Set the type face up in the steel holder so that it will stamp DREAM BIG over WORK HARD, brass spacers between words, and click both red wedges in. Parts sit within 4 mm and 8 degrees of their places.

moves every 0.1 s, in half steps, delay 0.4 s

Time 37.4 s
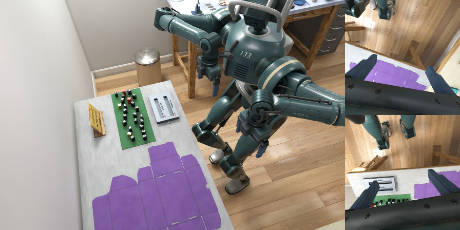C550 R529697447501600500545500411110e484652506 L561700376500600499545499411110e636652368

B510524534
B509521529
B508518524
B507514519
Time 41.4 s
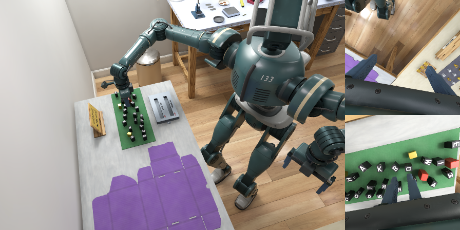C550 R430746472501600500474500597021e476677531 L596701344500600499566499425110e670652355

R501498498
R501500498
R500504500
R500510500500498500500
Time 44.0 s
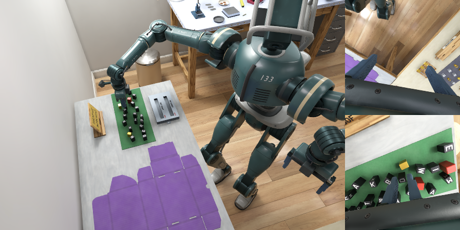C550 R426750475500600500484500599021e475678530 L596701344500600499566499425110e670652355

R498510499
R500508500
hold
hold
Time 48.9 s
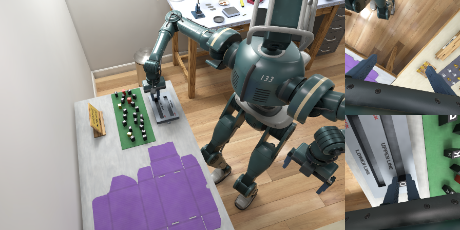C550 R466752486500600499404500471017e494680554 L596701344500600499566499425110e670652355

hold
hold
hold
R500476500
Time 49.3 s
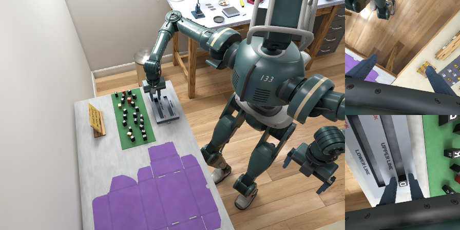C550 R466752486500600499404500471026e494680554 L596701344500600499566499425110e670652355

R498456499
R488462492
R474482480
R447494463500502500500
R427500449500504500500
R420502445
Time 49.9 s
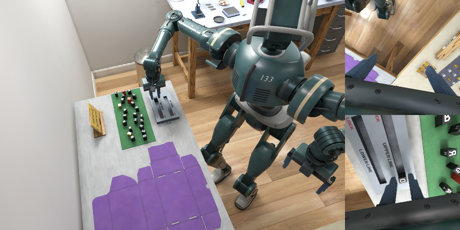C550 R466748486500600499404500472026e495679554 L596701344500600499566499425110e670652355

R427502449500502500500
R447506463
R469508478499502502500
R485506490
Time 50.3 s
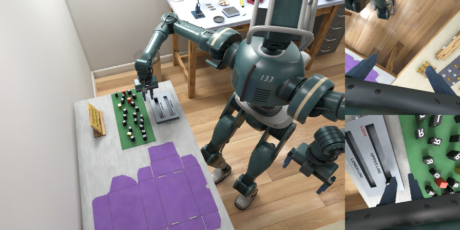C550 R456745478500600499404500473026e486679546 L596700344500600499566499425110e670652355

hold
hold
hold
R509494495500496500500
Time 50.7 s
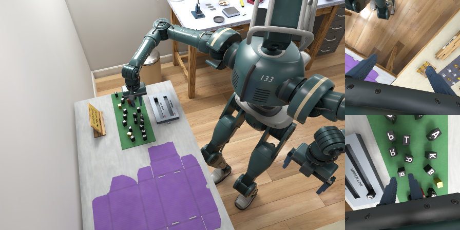C550 R444746470501600499403501474026e479680536 L596701344500600499566499425110e670652355

R516490490500490500500
R527492482500484500500
R532498480500480500500e495494493
R527506482500482500500e495494493
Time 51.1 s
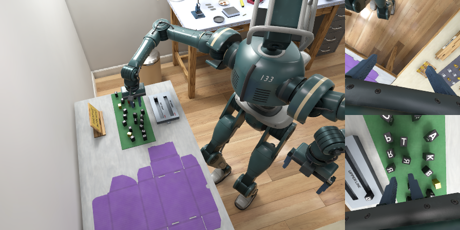C550 R443747469500600499403500474026e478680535 L596701344500600499566499425110e670652355

R517508488500488500500
R510506494
hold
hold
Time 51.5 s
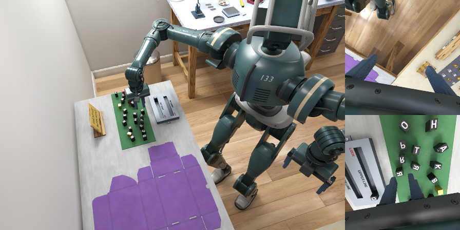C550 R449745466500600499407500462026e478680535 L596700344500600499566499425110e670652355

hold
R497512501
R497524501
R500530500
R500530500
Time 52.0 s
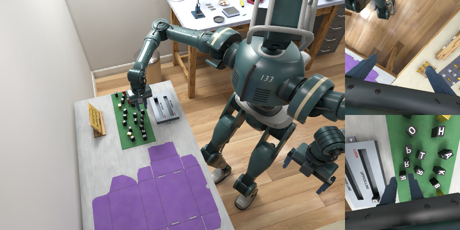C550 R451746464500600499409500459026e478679534 L596701344500600499566499425110e670652355

R500520500
hold
hold
hold
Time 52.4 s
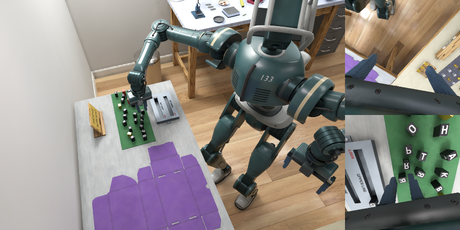C550 R451751464500600499409500459026e477680534 L596701344500600499566499425110e670652355

R500500500500500500483
hold
hold
hold
hold
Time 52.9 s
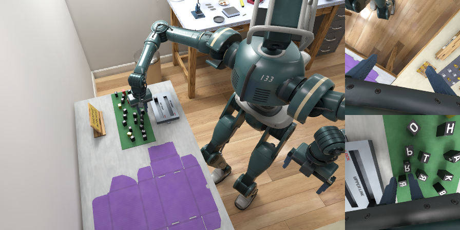C550 R451753464500600499409500459026e477681533 L596701344500600499566499425110e670652355

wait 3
R500484500
R500468500
R500454500
R501448503
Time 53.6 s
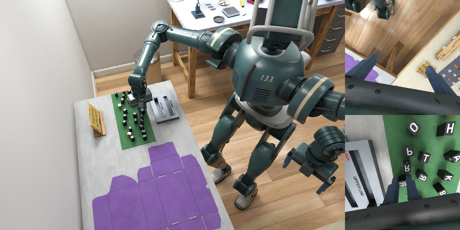C550 R451753464500600499409500459017e477681533 L596701344500600499566499425110e670652355

R509458509500502500500
R520476519500504500500
R538490536501508498500
R554496553501512498500
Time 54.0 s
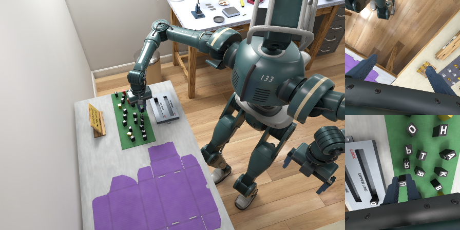C550 R451747464500600499409500459017e478680534 L596701344500600499566499425110e670652355

R558500558500514500500
R554502553500512500500
R539504539501508498500
R524512523501506498500
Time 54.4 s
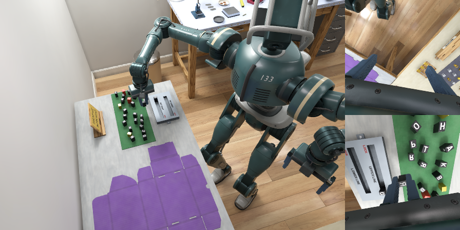C550 R455741469500600500407500462017e481679540 L596701344500600499566499425110e670652355

R512530512
R504542504
R499530502
R498510499
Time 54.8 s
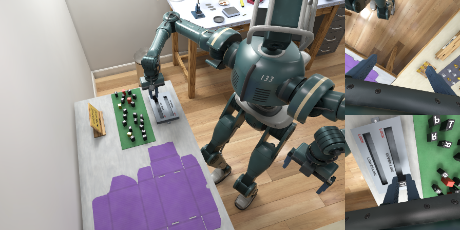C550 R466741480500600499405500470017e491679551 L596700344500600499566499425110e670652355

hold
hold
R500500500
R500502500
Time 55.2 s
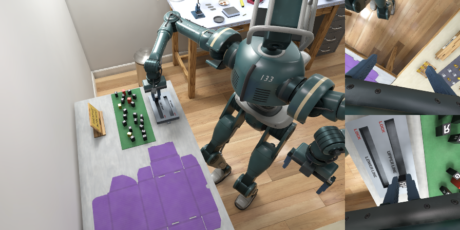C550 R468748482501600500404501472017e492679552 L596701344500600499566499425110e670652355

R499506502500498500500
R499508502
R499510502
R499510502
R499510502
R499510502
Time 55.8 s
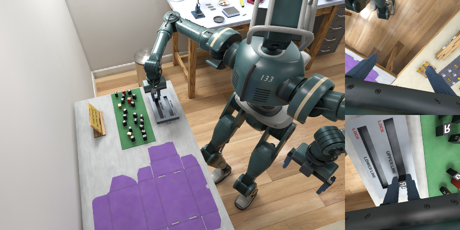C550 R468749482501600500404501471017e492679552 L596701344500600499566499425110e670652355

R500510500
R500506500
hold
hold
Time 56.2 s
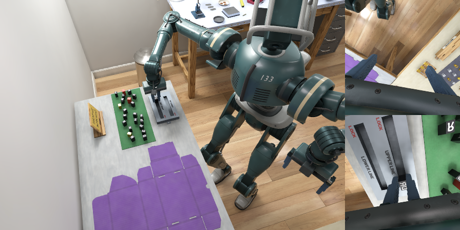C550 R468751482501600500404501471017e492679552 L596701344500600499566499425110e670652355

R500500500500500500510
R500500500500500500509
hold
hold
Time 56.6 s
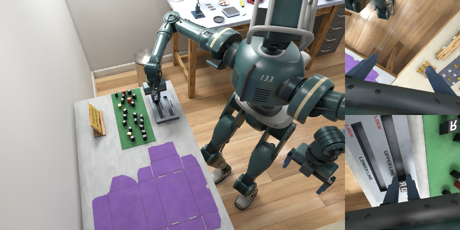C550 R468752482501600500404501471017e491680552 L596701344500600499566499425110e670652355

hold
hold
R500476500
R499456502
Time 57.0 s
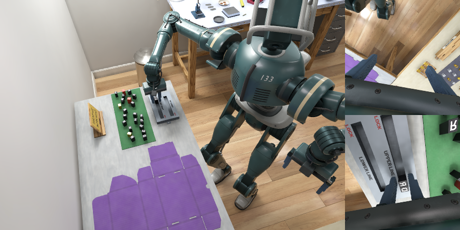C550 R468752482501600500404501471026e491680552 L596701344500600499566499425110e670652355

R489462504500492500500
R474482507500480500500
R451496514500462500500
R432500520500444500500
R416500526500430500500
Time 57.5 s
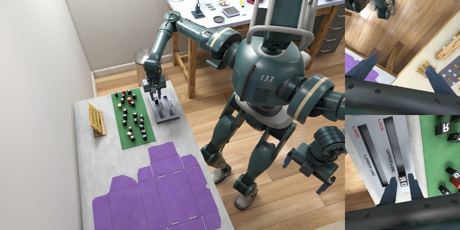C550 R467747482501600500405501470026e492679552 L596701344500600499566499425110e670652355

R405500529500420500500
R398500530500416500500
R398500530499416502500
R398500530501414503500
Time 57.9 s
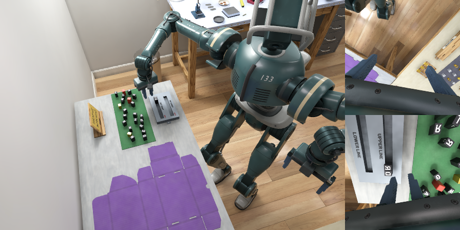C550 R455745486501600500420500440026e492679552 L596701344500600499566499425110e670652355

R403500530502416501500e465496458 Le502500501
R413500526500428500500
R427498522499440502500
R451506514501456503500
